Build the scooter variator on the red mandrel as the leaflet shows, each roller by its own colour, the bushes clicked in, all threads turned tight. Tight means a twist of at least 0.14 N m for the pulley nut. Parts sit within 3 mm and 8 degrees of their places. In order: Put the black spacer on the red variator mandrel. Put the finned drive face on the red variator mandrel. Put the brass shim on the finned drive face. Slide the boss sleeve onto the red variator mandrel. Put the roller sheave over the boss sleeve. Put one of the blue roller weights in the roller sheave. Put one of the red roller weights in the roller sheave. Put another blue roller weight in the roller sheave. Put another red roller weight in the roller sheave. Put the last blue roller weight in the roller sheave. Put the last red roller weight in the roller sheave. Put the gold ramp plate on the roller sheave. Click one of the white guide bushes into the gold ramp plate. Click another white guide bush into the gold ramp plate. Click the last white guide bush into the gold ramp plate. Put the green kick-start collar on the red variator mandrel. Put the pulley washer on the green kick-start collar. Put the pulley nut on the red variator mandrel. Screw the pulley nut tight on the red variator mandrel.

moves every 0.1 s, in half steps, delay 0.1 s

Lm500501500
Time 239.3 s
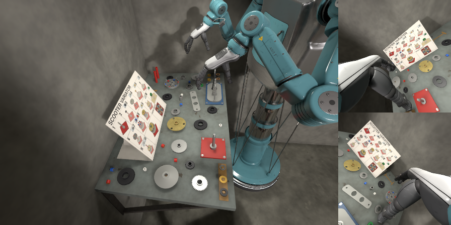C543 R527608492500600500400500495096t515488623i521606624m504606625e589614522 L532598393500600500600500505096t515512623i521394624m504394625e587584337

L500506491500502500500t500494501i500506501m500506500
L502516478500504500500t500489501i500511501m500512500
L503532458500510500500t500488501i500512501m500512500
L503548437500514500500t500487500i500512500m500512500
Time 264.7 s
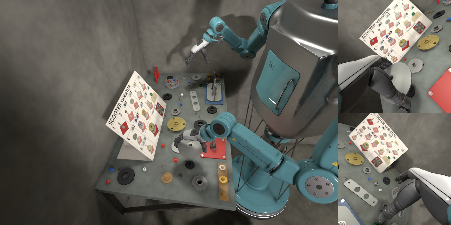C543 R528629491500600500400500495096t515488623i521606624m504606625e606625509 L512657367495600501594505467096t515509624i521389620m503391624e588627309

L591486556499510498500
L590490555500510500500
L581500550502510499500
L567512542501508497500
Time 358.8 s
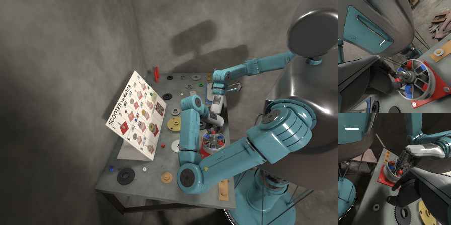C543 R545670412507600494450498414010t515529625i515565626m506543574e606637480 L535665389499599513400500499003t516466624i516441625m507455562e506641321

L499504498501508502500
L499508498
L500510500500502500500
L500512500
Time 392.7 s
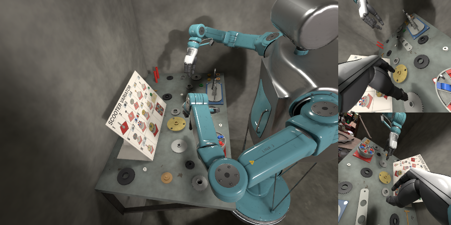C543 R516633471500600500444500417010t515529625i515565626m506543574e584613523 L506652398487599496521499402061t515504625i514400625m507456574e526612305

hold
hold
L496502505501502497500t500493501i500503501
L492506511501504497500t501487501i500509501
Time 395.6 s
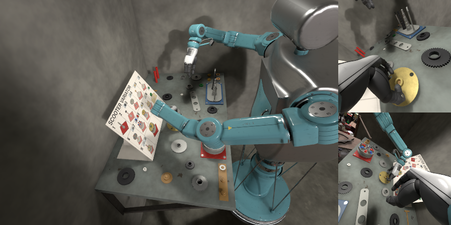C543 R516633471500600500444500417010t515529625i515565626m506543574e584613523 L489681425514599498484500401022t517479606i517427608m507456575e525623354

L500522500
L500518500
L500512500
hold
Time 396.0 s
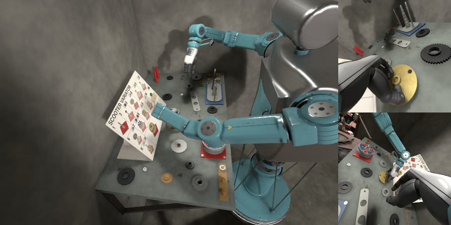C543 R516633471500600500444500417010t515529625i515565626m506543574e584613523 L489685425514599498484500401022t517479606i517427608m507456575e526624355

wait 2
Lt500495500i500505500
hold
Li501505500
Lt500498500i501505500
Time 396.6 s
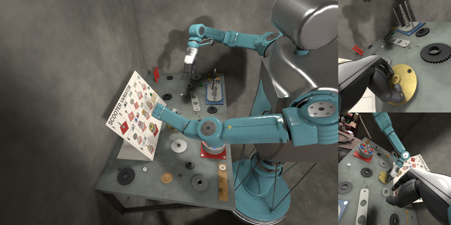C543 R516633471500600500444500417010t515529625i515565626m506543574e584613523 L489685425514599498484500401016t517475606i517431608m507456575e526624355

Li501505500
Lt500498500i500505500
Lt500497500i500503500
Lt500501500i500501499
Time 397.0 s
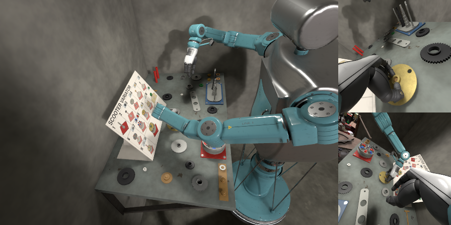C543 R516633471500600500444500417010t515529625i515565626m506543574e584613523 L489684425514599498484500401012t517474606i518436608m507456575e526624355

Lt501498499i501504498m500500499
Lt501495498i502507497m500500497
Lt501492497i502508496
Li501508496m500500497
Lt500492497i501510496m500500497
Lm500500497
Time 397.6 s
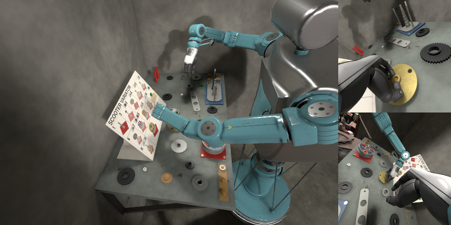C543 R516633471500600500444500417010t515529625i515565626m506543574e584613523 L489684425514599498484500401011t518472606i518436608m507456571e526624355

Lm500500497
hold
Lm500500497
L500496500
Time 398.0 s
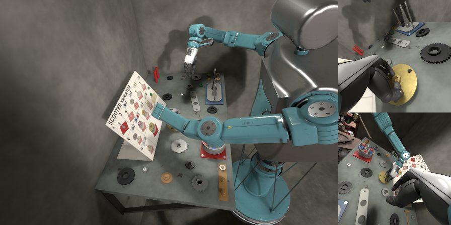C543 R516633471500600500444500417010t515529625i515565626m506543574e584613523 L489684425514599498484500401011t518472607i518436608m507456567e526624355

L500484500m500500497
L500464500
L500446500t500492496m500499498
L503428496e482468471
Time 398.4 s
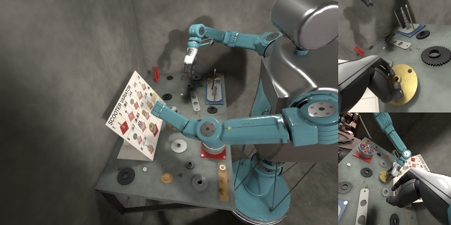C543 R516633471500600500444500417010t515529625i515565626m506543574e584613523 L489678425514599498484500401011t518472607i518437609m507456564e524622353

L507410492e480460461
L518402482e479462448
L532404470e483468432
L547424455e490480417
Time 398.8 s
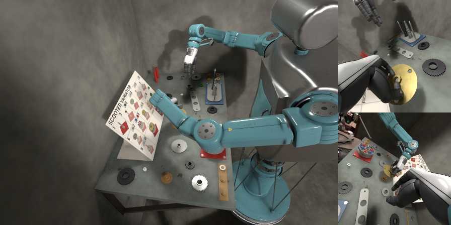C543 R516633471500600500444500417010t515529625i515565626m506543574e584613523 L492659421513599498484500401011t517472607i518437609m507455564e520615341

L563452440e499494403
L574478430e509504396
L575492424
L577498423
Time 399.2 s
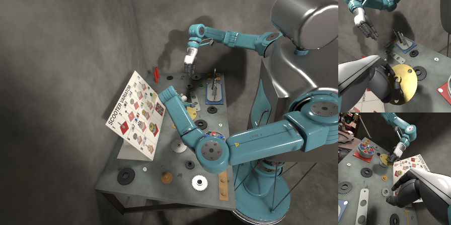C543 R516633471500600500444500417010t515529625i515565626m506543574e584613523 L507652407513599498484500401011t517472607i518437609m507455564e521614320

L578500425
L578502425
L578502425
L572508431
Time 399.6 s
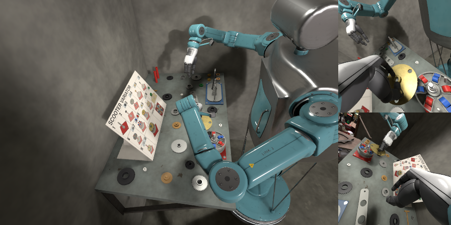C543 R516633471500600500444500417010t515529625i515565626m506543574e584613523 L523653392513599498484500401011t517472607i518437609m507455564e529616301

L563518440e542498430
L545528456
L522530477
L508524494
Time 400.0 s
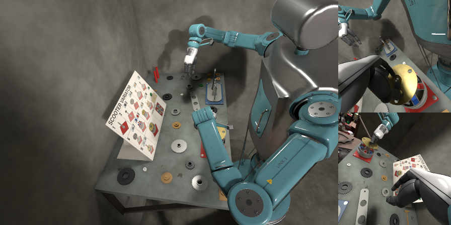C543 R516633471500600500444500417010t515529625i515565626m506543574e584613523 L533658382514599498484500401011t517472607i518437609m507455564e536617291

hold
hold
hold
hold
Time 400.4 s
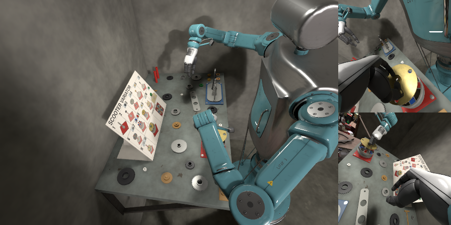C543 R516633471500600500444500417010t515529625i515565626m506543574e584613523 L533659382514599498484500401011t517472607i518437609m507455564e536617290

hold
L500502500497500499500
L501508502495502498500
L501516502
L500520500499500498500
L500522500
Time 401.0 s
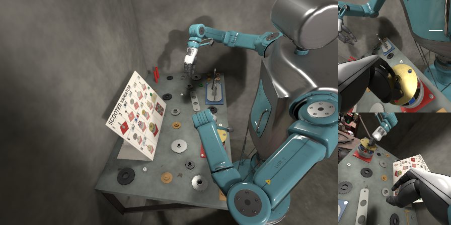C543 R516633471500600500444500417010t515529625i515565626m506543574e584613523 L533662382515599495483498401011t517472607i518437609m507455564e536619292

L499520498
L500512500
L500504500
hold
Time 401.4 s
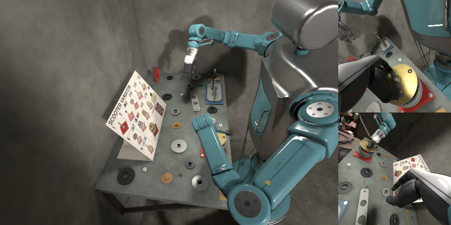C543 R516633471500600500444500417010t515529625i515565626m506543574e584613523 L533665382515599495484498401011t517472607i518437609m507455564e536620292

hold
L500504500
L500508500
L500510500
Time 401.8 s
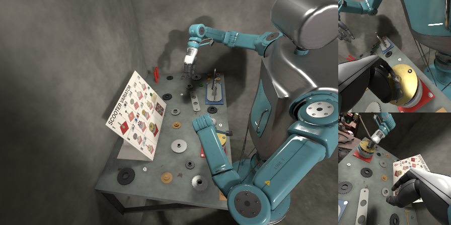C543 R516633471500600500444500417010t515529625i515565626m506543574e584613523 L533666382515599495484498401011t517472607i518437609m507455564e537620292

L500510500
hold
hold
hold
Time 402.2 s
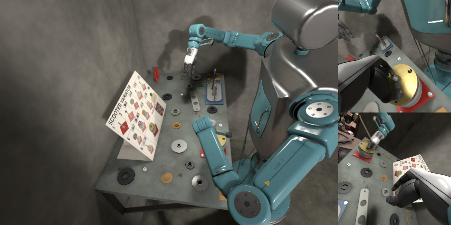C543 R516633471500600500444500417010t515529625i515565626m506543574e584613523 L533668382515599495484498401011t517472607i518437609m507455564e537621292

L500500500t500496498i501505498
L500502500t500500501i500501500
L500500500t500501500i500499500
Lt500502500i500498500
L500500500t500503500i500497500
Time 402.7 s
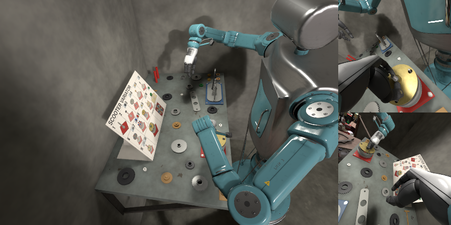C543 R516633471500600500444500417010t515529625i515565626m506543574e584613523 L533668382515599496484498401012t517473607i518436609m507455564e537621292

Lt500503500i500497500
Lt499507499i499492499m500501505
Lt499504499m500500506
Lm500500506
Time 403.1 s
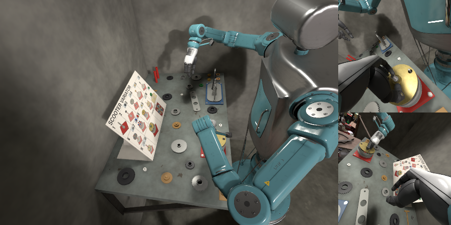C543 R516633471500600500444500417010t515529625i515565626m506543574e584613523 L533668382515599495484498401022t517479607i517429608m507456568e537621292

L500496500t500496500i500504500m500500507
L500482500t500498499i500502499
L496468505500502500500t501496499i501505499m500501501
L479466529502510504500i500502500m500500501
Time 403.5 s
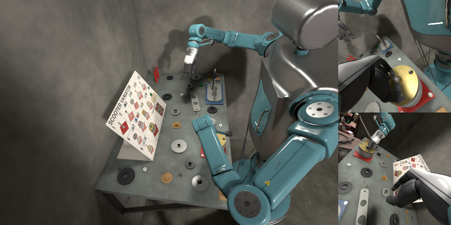C543 R516633471500600500444500417010t515529625i515565626m506543574e584613523 L533664382515599495483498401018t517476606i517431607m507456574e536620292

L458474558501522506500t500499500i500502500m499500500
L451488578502530508500
L457498586505534509500i500501500
L490504584506534508500t500496499i501505499m500500498e464502591
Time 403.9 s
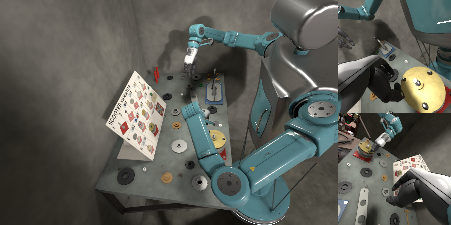C543 R516633471500600500444500417010t515529625i515565626m506543574e584613523 L524661397509599495464499407016t517475606i517432607m506456574e526620310

L528506575505534509500t500499500i500501500m500500501
L565504563505532509500i500499501
L589508553506530508500
L595524543507526505500
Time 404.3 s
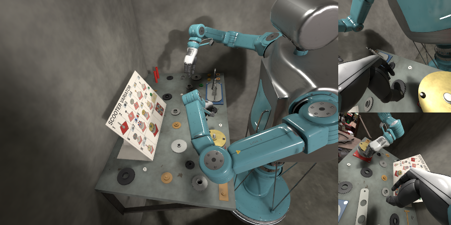C543 R516633471500600500444500417010t515529625i515565626m506543574e584613523 L535662411502600497443499418014t517474606i517433608m506456574e523622324

L588544535505522504500
L565562525504516503500
L540572515503510501500
L517562507
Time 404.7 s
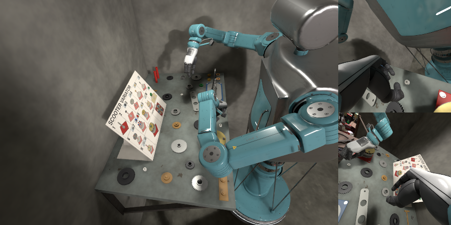C543 R516633471500600500444500417010t515529625i515565626m506543574e584613523 L549674417500600500433500425014t517474606i517433608m506456575e525630330

L505542502
L500520500
hold
hold
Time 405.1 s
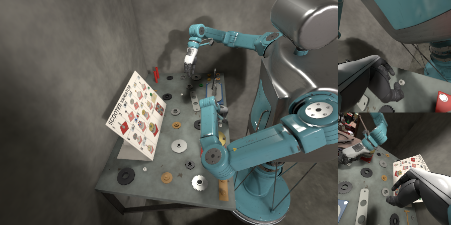C543 R516633471500600500444500417010t515529625i515565626m506543574e584613523 L550680417500600500433500426014t517474606i517433608m506456575e527633330

L500500500
hold
L500500500
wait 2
L500510500
L500520500
L500526500
L500526500
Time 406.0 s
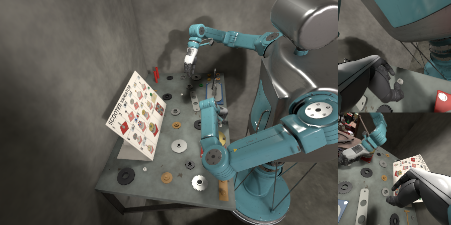C543 R516633471500600500444500417010t515529625i515565626m506543574e584613523 L550683417500600500433500426014t517474606i517433608m506456575e528634330

L500524500
L500520500e503502501
L500512500
hold
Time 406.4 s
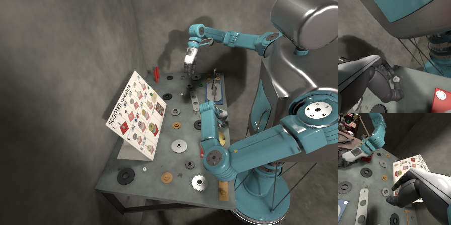C543 R516633471500600500444500417010t515529625i515565626m506543574e584613523 L550687417500600500433500426014t517474606i517433608m506456575e528635331

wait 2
Lt501496501i501505500
hold
Li500506499
Lt500497500i500506500
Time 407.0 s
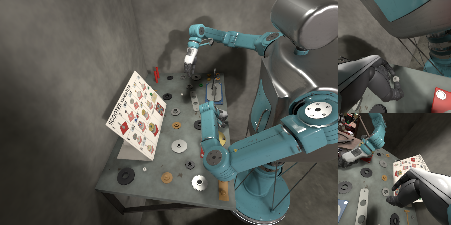C543 R516633471500600500444500417010t515529625i515565626m506543574e584613523 L550687417500600500433500426009t518471607i518437608m506456575e528635331

Li500505500
Lt500498500i501505500
Lt500497500i501506500
Lt500498498i500504498m500500499
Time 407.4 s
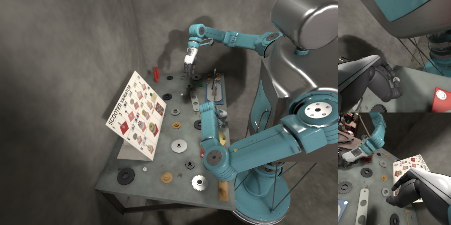C543 R516633471500600500444500417010t515529625i515565626m506543574e584613523 L550687417500600500433500426004t517469607i519442608m506456575e528635331

Lm500500497
hold
Lt501495498i501506497m500500497
Lm500500497
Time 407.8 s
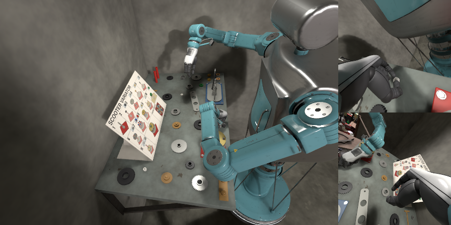C543 R516633471500600500444500417010t515529625i515565626m506543574e584613523 L550687417500600500433500426004t517468606i518442608m506456572e528635330

Lt501494498i502507497m500500497
L500494500
L500482500t500493497i501509496m500500498
L500462500
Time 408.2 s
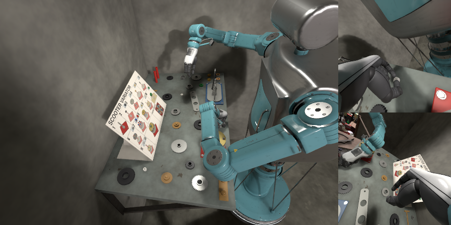C543 R516633471500600500444500417010t515529625i515565626m506543574e584613523 L550686417500600500433500426003t518468607i519442609m506456569e528634330

L499444498t500492496i501509495m500500498
L494426492500498500500t501491495i502510494m500499498
L484408483500496500500
L471410466500490500500t501490494m500500498
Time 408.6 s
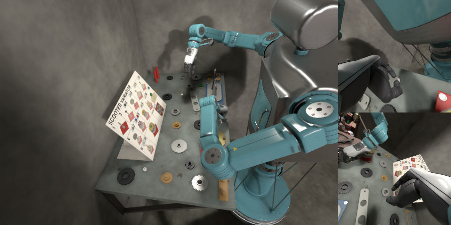C543 R516633471500600500444500417010t515529625i515565626m506543574e584613523 L549673416500600500434500425004t518468607i518442609m506456566e525628329

L451432442500484500500i502511493m500500498
L439452423500480500500t501489494i503512493
L434464417500478500500e513466409
L440482425499480498500
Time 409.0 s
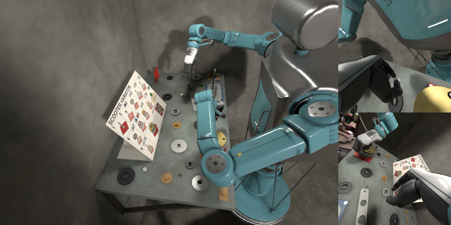C543 R516633471500600500444500417010t515529625i515565626m506543574e584613523 L538659403500600501443500418003t518468607i522443609m506455564e525620312

L452506444499486498500t501489494m500499499
L471524466500492500500
L485528485498496501500t503492495i494508494m500500499
L496522497t503495497i493506496
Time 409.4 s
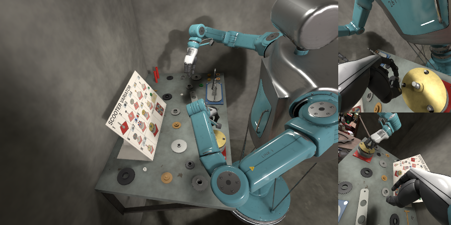C543 R516633471500600500444500417010t515529625i515565626m506543574e584613523 L530661393500600501451501413003t516467607i526444609m506455563e529620304

hold
Li499507496
L502500499
hold
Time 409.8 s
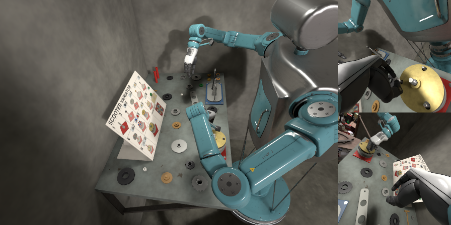C543 R516633471500600500444500417010t515529625i515565626m506543574e584613523 L529663393500600500452500412004t519467608i518442609m506455563e529621304

hold
hold
L500500500499500494500
L500502500499500489500
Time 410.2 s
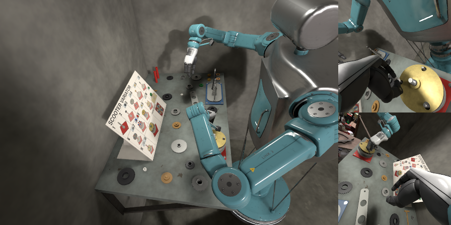C543 R516633471500600500444500417010t515529625i515565626m506543574e584613523 L530663393500600500452500413004t519468607i518442609m506455563e529621304

L501504502496500488500
L501506502496500488500
L500510500
L500514500
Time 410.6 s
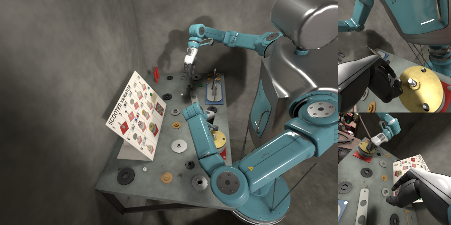C543 R516633471500600500444500417010t515529625i515565626m506543574e584613523 L530664393509600498452502413004t519468607i518442609m506455563e529622306

L500514500
L500512500
L499508498
hold
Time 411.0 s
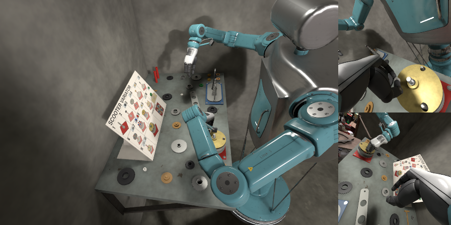C543 R516633471500600500444500417010t515529625i515565626m506543574e584613523 L530667393509600498451502413004t519468607i518442609m506455563e529623306

hold
L500500500
L500502500t500494496i502508495
L500508500t500490494i502511493m500500501
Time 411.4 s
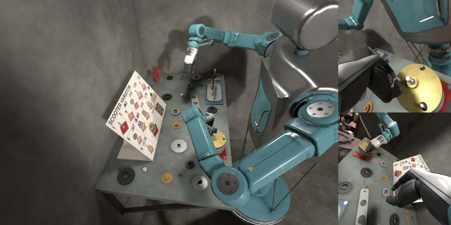C543 R516633471500600500444500417010t515529625i515565626m506543574e584613523 L530667393509600498452502413004t519468607i518442609m506455563e529623306

L500514500t501488493i503513492
L500518500t501488493m501500500
L500522500t501485492i503516490m500500499
L501528497t501483491i504518488
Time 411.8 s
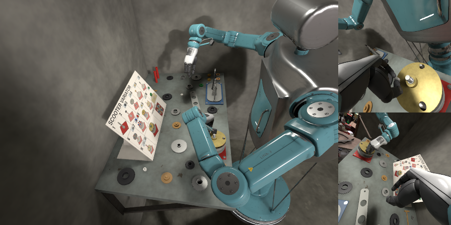C543 R516632471500600500444500417010t515529625i515565626m506543574e584613523 L530668393509600498452502412004t519467606i518441609m507455563e529624306

L501532497t501481489i504521487
L501532497t502478488i504523485
Lt503476486i505525483
Lt503475485i505525482
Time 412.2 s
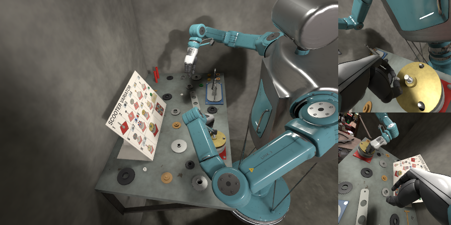C543 R516633470500600500444500417010t515529625i515565626m506543574e584613523 L530669393508600498452503413004t518467605i519441608m506455563e530624306

hold
L500528500
L500520500
L500510500
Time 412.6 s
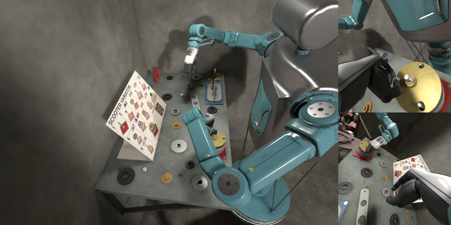C543 R516633471500600500444500417010t515529625i515565626m506543574e584613523 L530669393509600498452502413004t518467606i519441608m506455563e530624306

L500502500
L500494500
L500494500
hold
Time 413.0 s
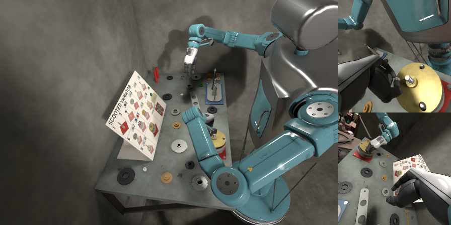C543 R516633471500600500444500417010t515529625i515565626m506543574e584613523 L530668393509600497452502413003t518467607i519442609m506455563e529624306

Lt503474482
hold
Lt502480487i504519487
Lt500493496i501507496
L500502500t500501500i500499500
